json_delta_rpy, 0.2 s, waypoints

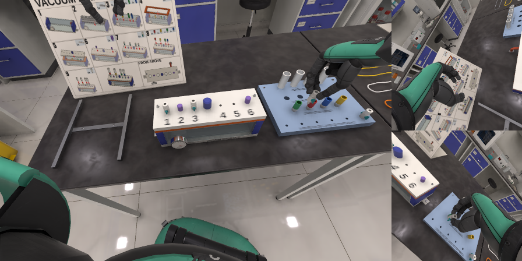R 507 -151 955, 0 0 -100, 80 61 0, 5, tips 16 36 124, 24 58 125, 6 54 125, -10 42 57, -22 41 52. L 507 351 1086, 0 0 -100, -94 34 0, 36, tips 15 -21 124, 24 -72 125, 7 -73 125, -10 -40 66, -22 -39 59. Base. Head 17 46. Camera 154 24 1231, 52 21 -83, 29 -96 -5

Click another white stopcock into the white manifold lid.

{"right": {"position": {"x": -15.1, "y": 50.9, "z": 16.6}, "rotation": {"roll": 0.6, "pitch": -0.3, "yaw": 0.0}, "grip": 0.00, "thumb": {"thumb_x": -1.0, "thumb_y": 12.0, "thumb_z": -4.0}, "index": {"index_x": -1.0, "index_y": -5.0, "index_z": -2.0}, "middle": {"middle_x": -0.4, "middle_y": -7.8, "middle_z": -3.2}, "ring": {"ring_x": 0.0, "ring_y": 0.7, "ring_z": -0.8}, "little": {"little_x": 0.3, "little_y": -0.1, "little_z": 0.0}}, "left": {"position": {"x": 0.0, "y": 0.1, "z": 0.2}, "thumb": {"thumb_x": 0.0, "thumb_y": -0.1, "thumb_z": 0.0}, "index": {"index_x": 0.0, "index_y": 0.4, "index_z": 0.0}, "middle": {"middle_x": 0.0, "middle_y": -0.1, "middle_z": 0.0}, "ring": {"ring_x": 0.0, "ring_y": 0.0, "ring_z": -0.2}, "little": {"little_x": 0.4, "little_y": -0.1, "little_z": -0.5}}}
